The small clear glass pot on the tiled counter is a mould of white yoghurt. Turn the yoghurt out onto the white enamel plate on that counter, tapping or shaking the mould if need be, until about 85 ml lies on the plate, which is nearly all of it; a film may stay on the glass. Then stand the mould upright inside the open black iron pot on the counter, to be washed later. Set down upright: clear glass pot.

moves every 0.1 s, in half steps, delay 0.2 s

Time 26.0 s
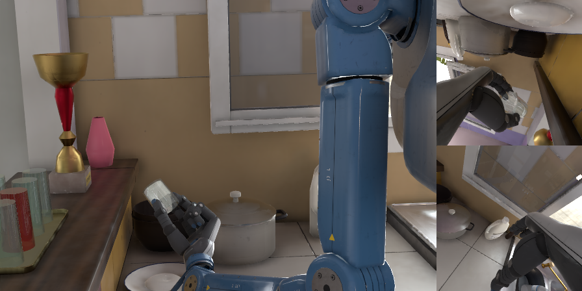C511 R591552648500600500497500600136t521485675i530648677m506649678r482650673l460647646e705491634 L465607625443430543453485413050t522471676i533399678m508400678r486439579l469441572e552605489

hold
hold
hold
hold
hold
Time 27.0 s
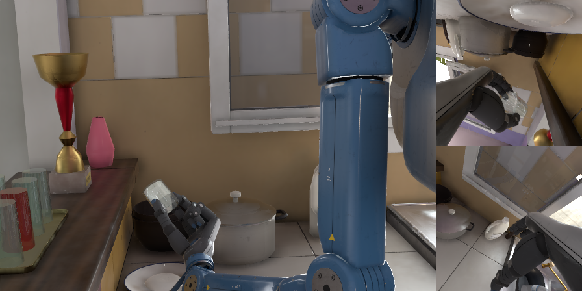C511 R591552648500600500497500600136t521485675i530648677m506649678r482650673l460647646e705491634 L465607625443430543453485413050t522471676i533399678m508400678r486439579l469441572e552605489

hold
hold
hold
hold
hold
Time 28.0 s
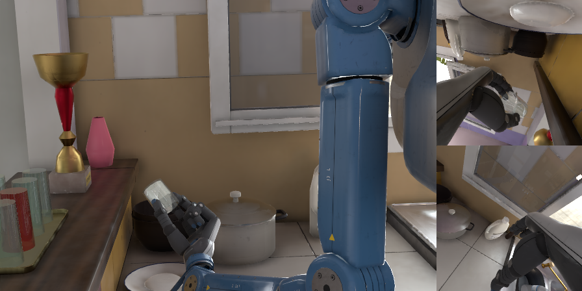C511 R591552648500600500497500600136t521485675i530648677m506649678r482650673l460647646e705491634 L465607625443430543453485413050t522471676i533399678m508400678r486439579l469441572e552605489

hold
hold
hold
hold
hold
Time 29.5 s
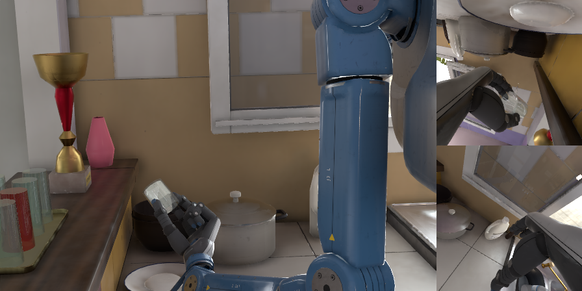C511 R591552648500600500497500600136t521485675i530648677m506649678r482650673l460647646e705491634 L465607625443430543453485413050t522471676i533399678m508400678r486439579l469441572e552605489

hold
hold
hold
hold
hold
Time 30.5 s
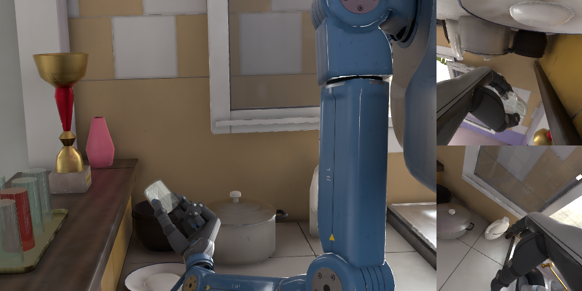C511 R591552648500600500497500600136t521485675i530648677m506649678r482650673l460647646e705491634 L465607625443430543453485413050t522471676i533399678m508400678r486439579l469441572e552605489

hold
hold
hold
hold
hold
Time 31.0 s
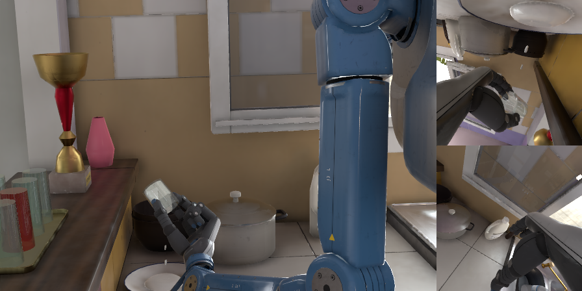C511 R591552648500600500497500600136t521485675i530648677m506649678r482650673l460647646e705491634 L465607625443430543453485413050t522471676i533399678m508400678r486439579l469441572e552605489

hold
hold
hold
hold
hold
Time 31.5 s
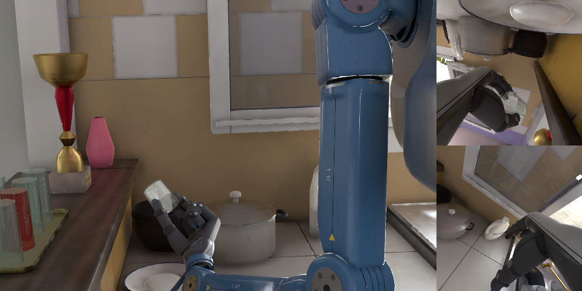C511 R591552648500600500497500600136t521485675i530648677m506649678r482650673l460647646e705491634 L465607625443430543453485413050t522471676i533399678m508400678r486439579l469441572e552605489

hold
L504494500497500493500
L506494501492500486500
L507494504486500480500
L507492504482500475500
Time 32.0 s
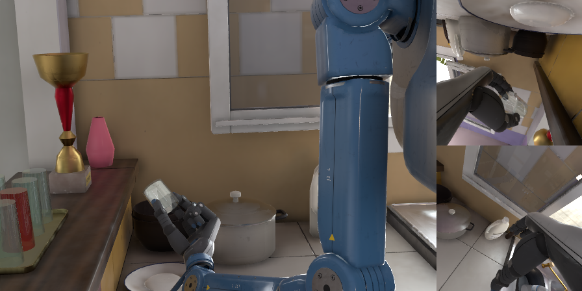C511 R591552648500600500497500600136t521485675i530648677m506649678r482650673l460647646e705491634 L465607625441432544453485413050t522471676i533399678m508400678r486439579l469441572e553604487

L507490504479500469500
L507490504479500466500
L508492507479500466500
L508492507478500468500
L506490509478502468500
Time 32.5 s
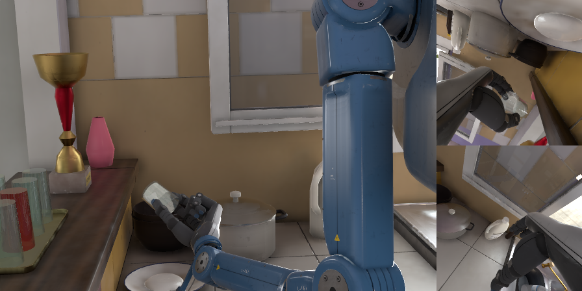C511 R591552648500600500497500600136t521485675i530648677m506649678r482650673l460647646e705491634 L465608627428454551450483415050t522471676i533399678m508400678r486439579l469441572e552602478

L505488508479502466500
L505488508479502466500
L505490508479500466500
L504490512480500467500
L505488519481498465500
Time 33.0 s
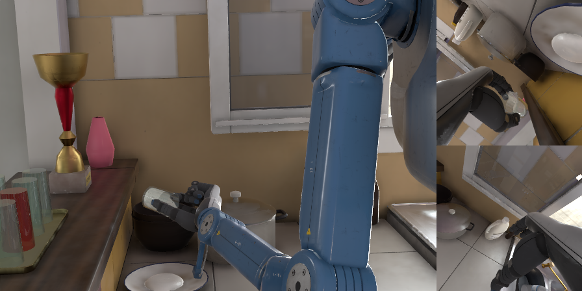C511 R591552648500600500497500600136t521485675i530648677m506649678r482650673l460647646e705491634 L466608630419490557445482418050t522471676i533399678m508400678r486439579l469441572e532595466

L503488525484496465500
L504488533486494466500
L503490542489490465500
L503486549490488463500e473518579
L502488550492484463500e488526589
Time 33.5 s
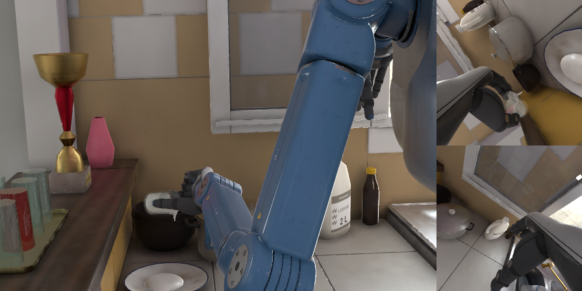C511 R591552648500600500497500600136t521485675i530648677m506649678r482650673l460647646e705491634 L466609636419523553443487419050t522471676i533399678m508400678r486439579l469441572e513592473

L501486552494484464500e494526595
L503488553494484464500
L502486555494484464500
L500490554493482465500
L500490554493482465500
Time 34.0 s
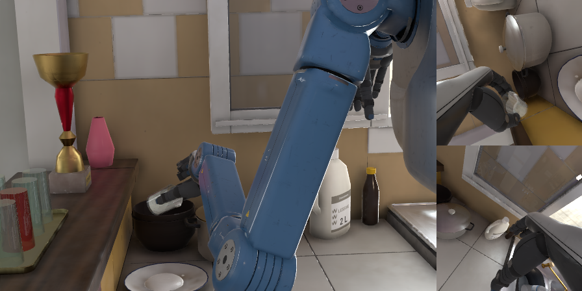C511 R591552648500600500497500600136t521485675i530648677m506649678r482650673l460647646e705491634 L466608648423549541451497413050t522471676i533399678m508400678r486439579l469441572e512597491

L500488554496484465500
L500488554496484465500
L498490553494484464500
L498490553494482464500e512494611
L497488555496482465500e513490609
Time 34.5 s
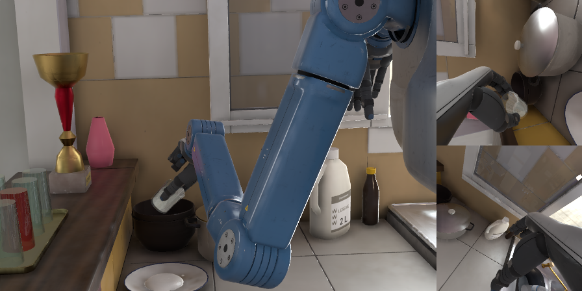C511 R591552648500600500497500600136t521485675i530648677m506649678r482650673l460647646e705491634 L466608662439575526467506406050t522471676i533399678m508400678r486439579l469441572e513599521

L500490554495482466500e513486606
L496490553495484466500e505480604
L497492552493484465500
L497492552496484465500
L496492553495482466500
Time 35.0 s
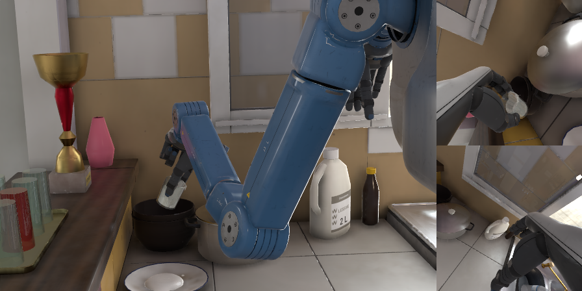C511 R591552648500600500497500600136t521485675i530648677m506649678r482650673l460647646e705491634 L466608676463592514483508402050t521471676i533399678m508400678r486439579l469441572e515595546

L490496562495482466500
L484500572495484466500
L475506576498486473500
L471508574500490481500
L476508555500492488500
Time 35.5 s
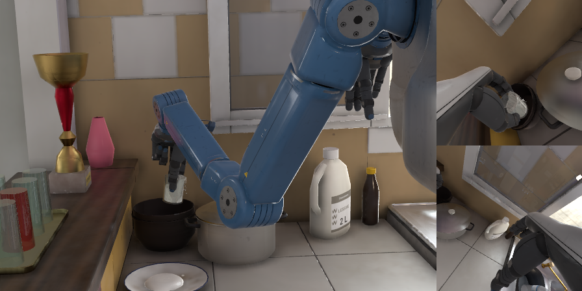C511 R591552648500600500497500600136t521485675i530648677m506649678r482650673l460647646e705491634 L465609690489599505498504400050t521471676i533399678m508400678r486439579l469441572e514587565

L483504536501494494500
L492500514
L498494503
hold
hold
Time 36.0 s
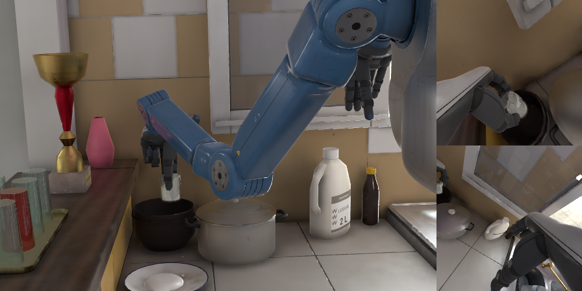C511 R591552648500600500497500600136t521485675i530648677m506649678r482650673l460647646e705491634 L460612703501600502504502400050t521471676i533399678m508400678r486439579l469441572e510577578

hold
hold
hold
L500496496
L500496496
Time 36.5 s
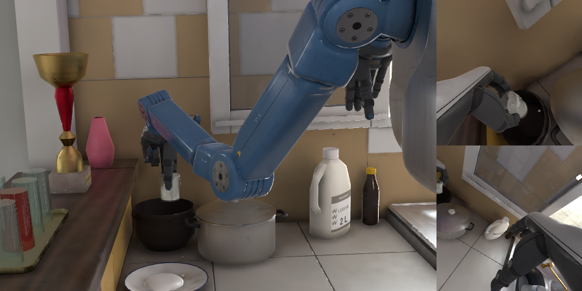C511 R591552648500600500497500600136t521485675i530648677m506649678r482650673l460647646e705491634 L460612703500600503505503400050t521471676i533399678m508400678r486439579l469441572e511578578

hold
hold
hold
hold
hold
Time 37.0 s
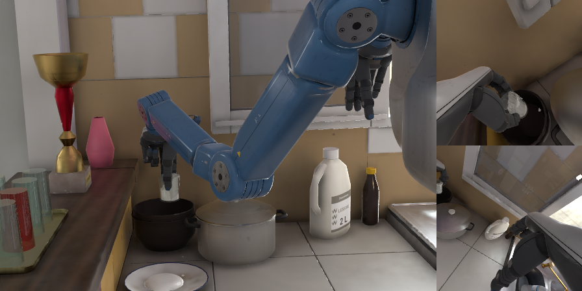C511 R591552648500600500497500600136t521485675i530648677m506649678r482650673l460647646e705491634 L460612703500600503505503400050t521471676i533399678m508400678r486439579l469441572e511578578

hold
hold
hold
hold
hold
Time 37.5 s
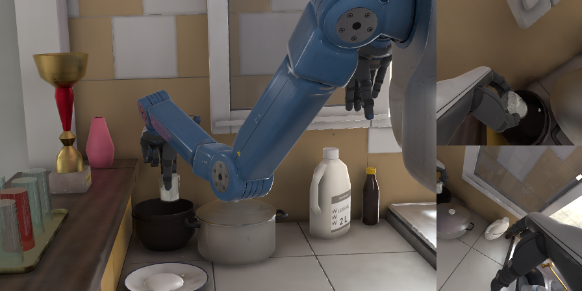C511 R591552648500600500497500600136t521485675i530648677m506649678r482650673l460647646e705491634 L460612703500600503505503400050t521471676i533399678m508400678r486439579l469441572e511578578

hold
hold
hold
hold
hold
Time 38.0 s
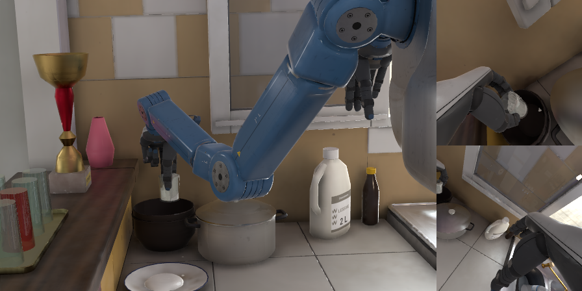C511 R591552648500600500497500600136t521485675i530648677m506649678r482650673l460647646e705491634 L460612703500600503505503400050t521471676i533399678m508400678r486439579l469441572e511578578

hold
hold
hold
hold
hold
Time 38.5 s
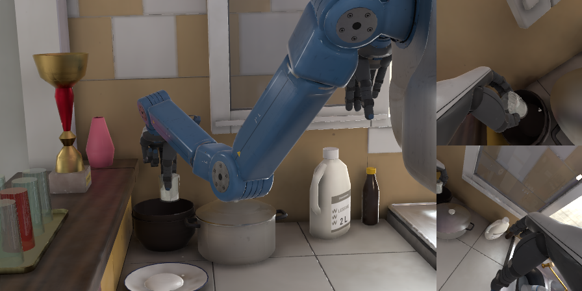C511 R591552648500600500497500600136t521485675i530648677m506649678r482650673l460647646e705491634 L460612703500600503505503400050t521471676i533399678m508400678r486439579l469441572e511578578

hold
hold
hold
hold
hold
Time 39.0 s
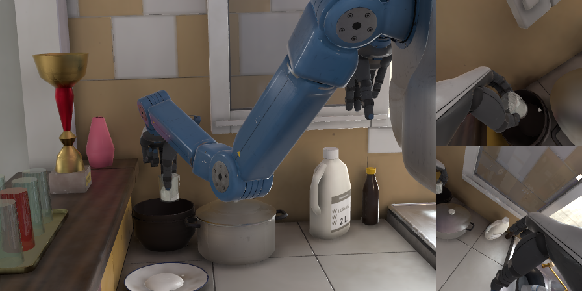C511 R591552648500600500497500600136t521485675i530648677m506649678r482650673l460647646e705491634 L460612703500600503505503400050t521471676i533399678m508400678r486439579l469441572e511578578

hold
hold
hold
hold
hold
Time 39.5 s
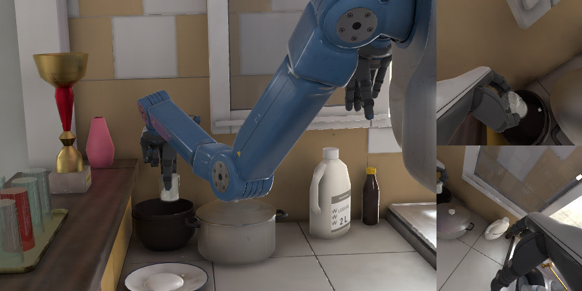C511 R591552648500600500497500600136t521485675i530648677m506649678r482650673l460647646e705491634 L460612703500600503505503400050t521471676i533399678m508400678r486439579l469441572e511578578

hold
hold
hold
hold
hold
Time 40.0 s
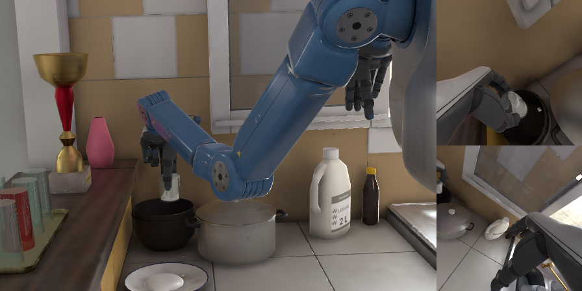C511 R591552648500600500497500600136t521485675i530648677m506649678r482650673l460647646e705491634 L460612703500600503505503400050t521471676i533399678m508400678r486439579l469441572e511578578

hold
hold
hold
hold
hold
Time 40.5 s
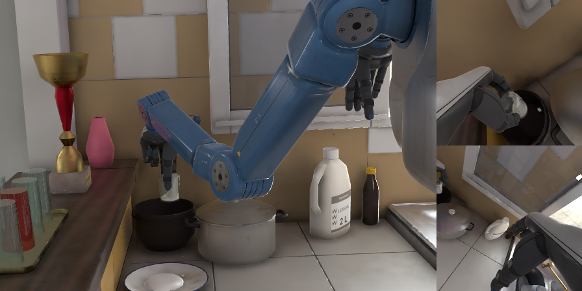C511 R591552648500600500497500600136t521485675i530648677m506649678r482650673l460647646e705491634 L460612703500600503505503400050t521471676i533399678m508400678r486439579l469441572e511578578

hold
hold
hold
hold
hold
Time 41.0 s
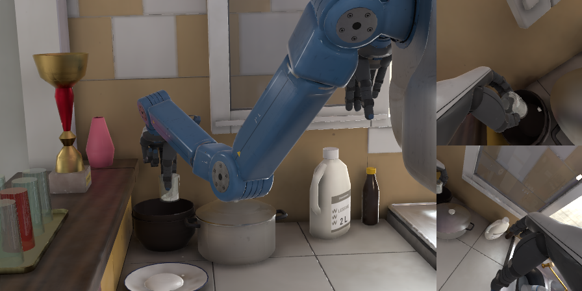C511 R591552648500600500497500600136t521485675i530648677m506649678r482650673l460647646e705491634 L460612703500600503505503400050t521471676i533399678m508400678r486439579l469441572e511578578

hold
hold
hold
hold
hold
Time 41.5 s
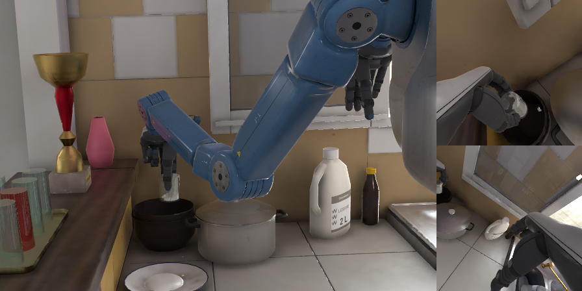C511 R591552648500600500497500600136t521485675i530648677m506649678r482650673l460647646e705491634 L460612703500600503505503400050t521471676i533399678m508400678r486439579l469441572e511578578

hold
hold
hold
Lt504468492
hold
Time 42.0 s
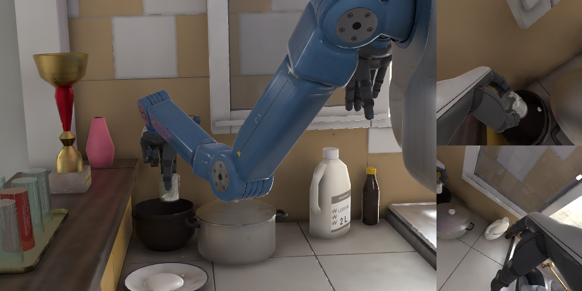C511 R591552648500600500497500600136t521485675i530648677m506649678r482650673l460647646e705491634 L460612703500600503505503400050t521471676i533399678m508400678r486439579l469441572e511578578

hold
hold
hold
hold
hold
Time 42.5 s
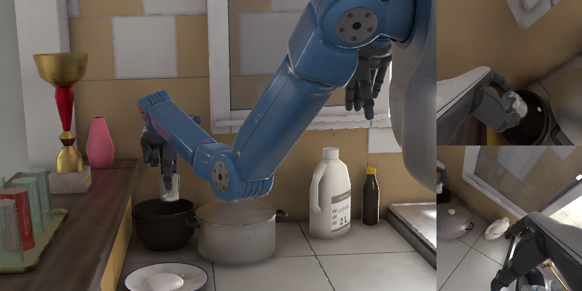C511 R591552648500600500497500600136t521485675i530648677m506649678r482650673l460647646e705491634 L460612703500600503505503400050t522471676i533399678m508400678r486439579l469441572e511578578

hold
hold
hold
hold
Lt502468492
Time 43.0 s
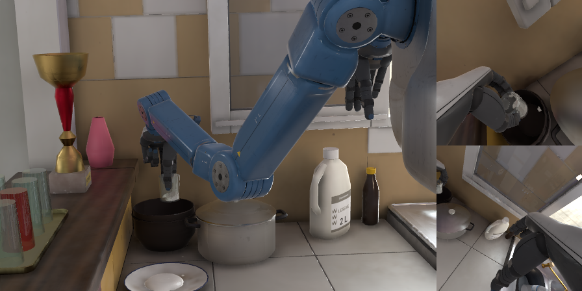C511 R591552648500600500497500600136t521485675i530648677m506649678r482650673l460647646e705491634 L460612703500600503505503400050t522471676i533399678m508400678r486439579l469441572e511578578

hold
hold
hold
hold
hold
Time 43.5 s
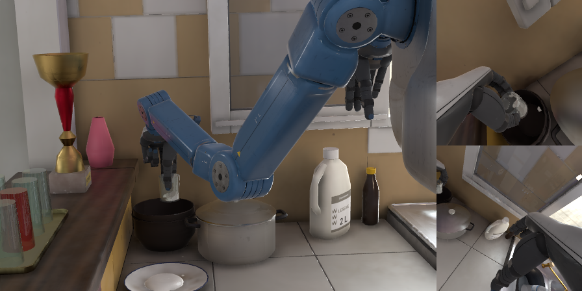C511 R591552648500600500497500600136t521485675i530648677m506649678r482650673l460647646e705491634 L460612703500600503505503400050t522471676i533399678m508400678r486439579l469441572e511578578

hold
hold
hold
hold
hold
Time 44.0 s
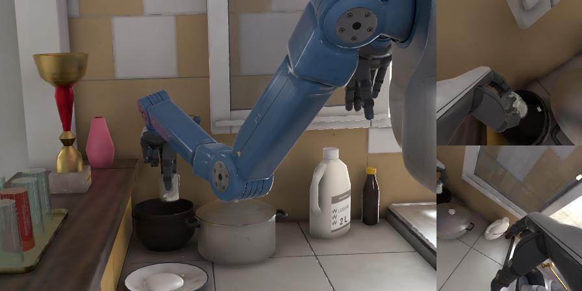C511 R591552648500600500497500600136t521485675i530648677m506649678r482650673l460647646e705491634 L460612703500600503505503400050t522471676i533399678m508400678r486439579l469441572e511578578

hold
hold
hold
hold
hold
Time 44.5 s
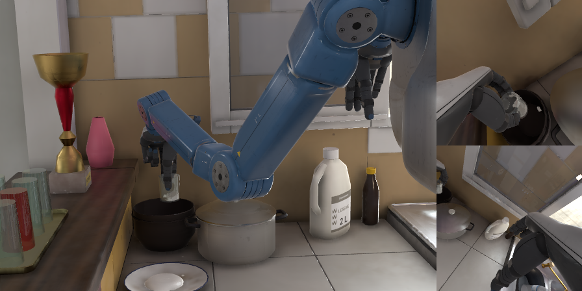C511 R591552648500600500497500600136t521485675i530648677m506649678r482650673l460647646e705491634 L460612703500600503505503400050t522471676i533399678m508400678r486439579l469441572e511578578

hold
hold
hold
hold
hold
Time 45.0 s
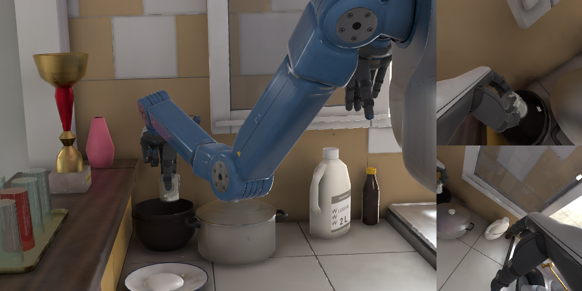C511 R591552648500600500497500600136t521485675i530648677m506649678r482650673l460647646e705491634 L460612703500600503505503400050t522471676i533399678m508400678r486439579l469441572e511578578

hold
hold
hold
hold
hold
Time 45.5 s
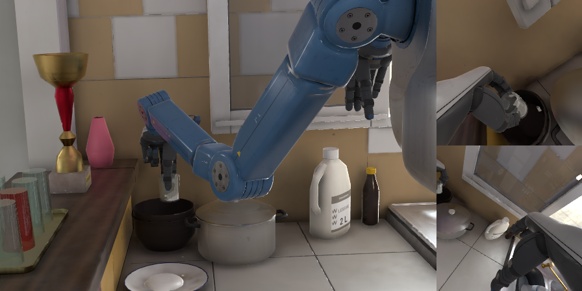C511 R591552648500600500497500600136t521485675i530648677m506649678r482650673l460647646e705491634 L460612703500600503505503400050t522471676i533399678m508400678r486439579l469441572e511578578

hold
hold
Lt501468492
hold
hold
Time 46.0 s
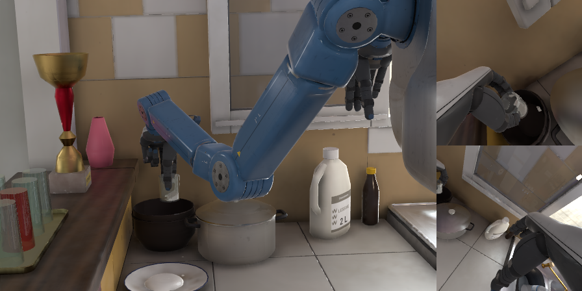C511 R591552648500600500497500600136t521485675i530648677m506649678r482650673l460647646e705491634 L460612703500600503505503400050t522471676i533399678m508400678r486439579l469441572e511578578

hold
hold
hold
hold
L504518498
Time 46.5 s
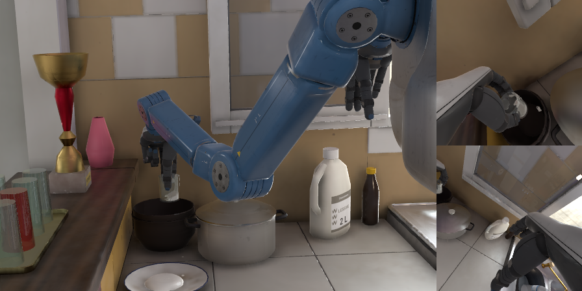C511 R591552648500600500497500600136t521485675i530648677m506649678r482650673l460647646e705491634 L460612703500600503505503400050t521471676i533399678m508400678r486439579l469441572e511578578

L504544498
L504570498e511502502
L501576498e510502503
L502574497e508502502
L503570495502502501500e505502503
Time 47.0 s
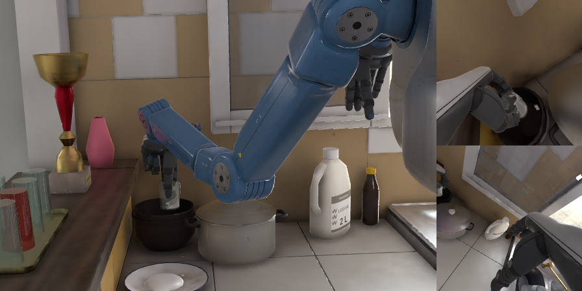C511 R591552648500600500497500600136t521485675i530648677m506649678r482650673l460647646e705491634 L460620703500600503504503400050t521471676i533399678m508400678r486439579l469441572e512579577

L504564498
L504562498502500501500
L504552498
L504538498
L504518498
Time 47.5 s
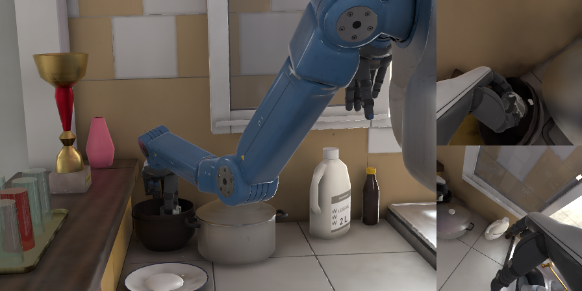C511 R591552648500600500497500600136t521485675i530648677m506649678r482650673l460647646e705491634 L460640703500600503504503400050t521471676i533399678m508400678r486439579l469441572e513580576

L502504497
hold
Lt503468492
hold
hold
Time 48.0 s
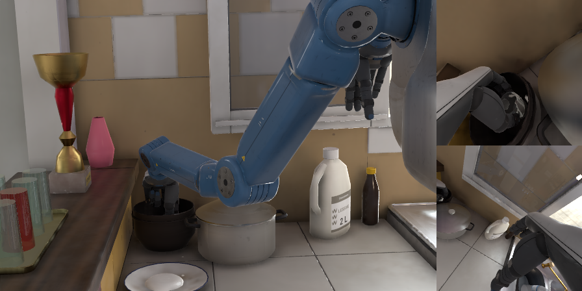C511 R591552648500600500497500600136t521485675i530648677m506649678r482650673l460647646e705491634 L460644703500600503504503400050t521471676i533399678m508400678r486439579l469441572e513580576

hold
L504494498
hold
hold
hold
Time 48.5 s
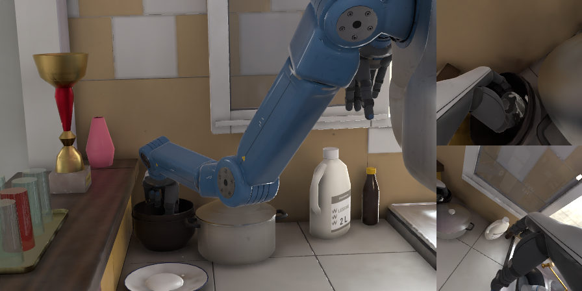C511 R591552648500600500497500600136t521485675i530648677m506649678r482650673l460647646e705491634 L460644703500600503504503400050t521471676i533399678m508400678r486439579l469441572e514580576

hold
hold
L501500498
L501504498
L504508498
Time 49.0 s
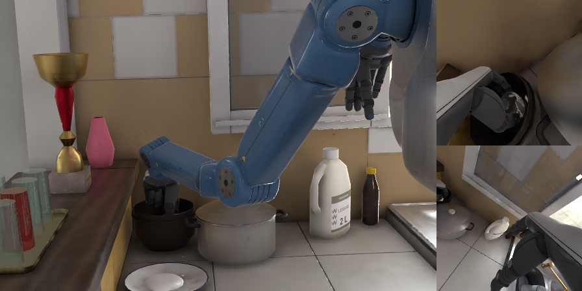C511 R591552648500600500497500600136t521485675i530648677m506649678r482650673l460647646e705491634 L460644703500600503504503400050t521471676i533399678m508400678r486439579l469441572e514580576

L504508498
L504508498
L502494497
Lt504468492
hold
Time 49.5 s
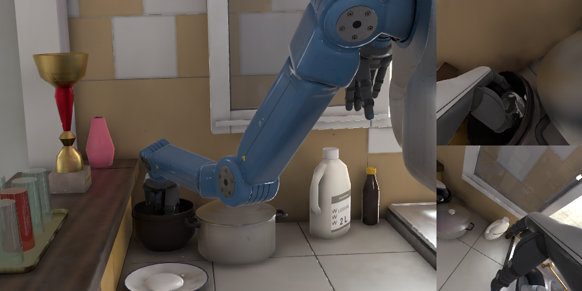C511 R591552648500600500497500600136t521485675i530648677m506649678r482650673l460647646e705491634 L460646703500600503504503400050t521471676i533399678m508400678r486439579l469441572e514580576

hold
hold
hold
Lt503471494i499515497m500513496
Lt501487498i499507499m500506498
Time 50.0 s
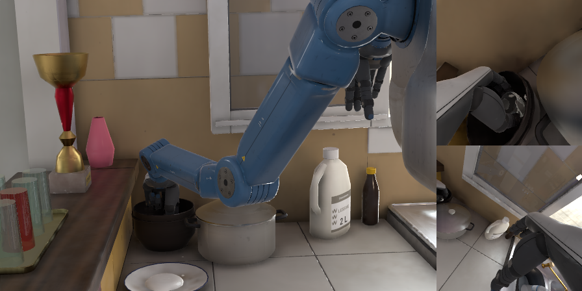C511 R591552648500600500497500600136t521485675i530648677m506649678r482650673l460647646e705491634 L460646703500600503504503400050t522471676i533399678m508400678r486439579l469441572e514580576

L501496498t500500499i499500500m500500501
Lt500501500i499499500m500499500
Li500499500
Lt500499500i500499500m500499499
Lt500501500i500498500m500498500
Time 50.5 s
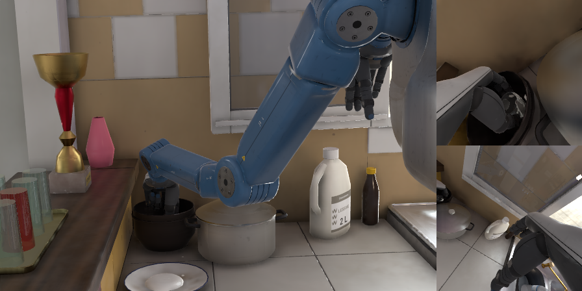C511 R591552648500600500497500600136t521485675i530648677m506649678r482650673l460647646e705491634 L460646703500600503504503400054t522474676i533398678m508399678r486439579l469441572e513580576

Lt500504500i500493500m500493500r500501502l500501502
Lt500508500i500491500m500489500
Li500492500r500503508l501503507
Lt500503500m501495500r500502506l501501504
Ll501502508
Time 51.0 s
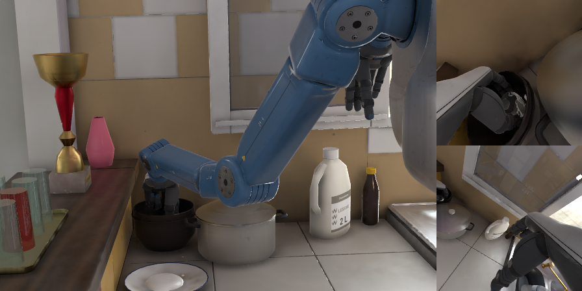C511 R591552648500600500497500600136t521485675i530648677m506649678r482650673l460647646e705491634 L460646703500600503504503400065t522478677i533391678m508391678r486440581l469441574e513580576

Lt500499500r500500503l501501506
Lr500500503
Lr500500503
Lr500500503l500500501
Lr500500503
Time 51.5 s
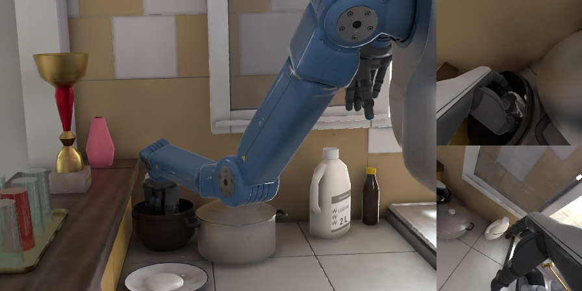C511 R591552648500600500497500600136t521485675i530648677m506649678r482650673l460647646e705491634 L460646703500600503504503400072t522481677i533387678m509387678r486442589l470444583e513580576

hold
Lr500501502
L504490498
L504470498
L502444497
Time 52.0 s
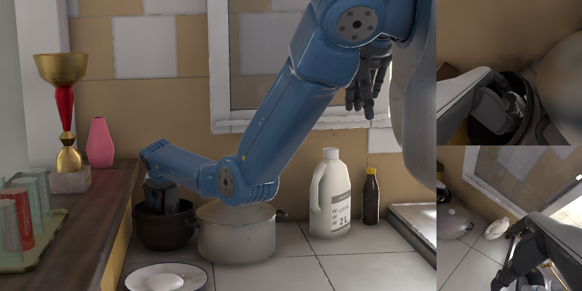C511 R591552648500600500497500600136t521485675i530648677m506649678r482650673l460647646e705491634 L460646703500600503504503400072t522481677i533387678m509387678r486442593l469444584e513580576

L501418498
L501404498
L504394498
L506392490
L517394473e500498504
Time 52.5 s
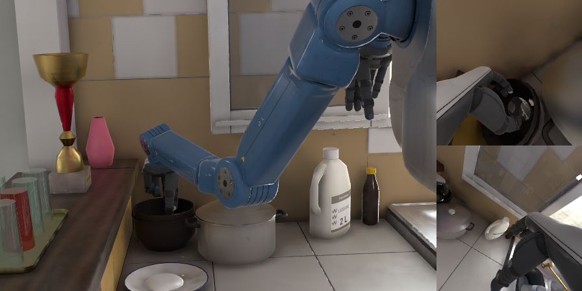C511 R591552648500600500497500600136t521485675i530648677m506649678r482650673l460647646e705491634 L460632703499600504504504400072t522481677i533387678m509387678r486443594l469444584e513580575

L527406456
L535424442
L534442441
L526462453
L519476469
